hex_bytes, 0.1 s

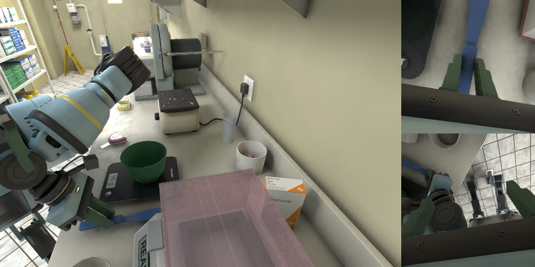R -299 203 196, 0 100 0, -60 0 -80, 110. L -221 430 316, 50 86 12, 23 0 -97, 21. Camera 465, 0 53 85, 100 1 0

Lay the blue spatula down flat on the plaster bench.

8008008008008008000007DE80F833800800800FFF
